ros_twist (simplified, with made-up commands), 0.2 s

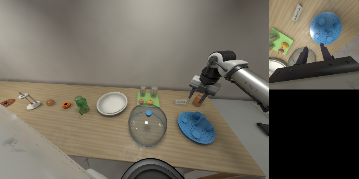R 705 -115 228, 1 0 -100, -30 -95 0, 42. Base. Head 26 41. Camera 246 37 594, 68 33 -65, 44 -90 0

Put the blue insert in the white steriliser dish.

twist: {linear: {x: -0.005, y: -0.024, z: -0.015}, angular: {x: 0.00, y: 0.00, z: 0.00}}
gripper: {position: 0.042}
cmd_vel: {linear: {x: 0.000, y: 0.000}, angular: {z: 0.00}}
head: {pan: 0.00, tilt: 0.00}
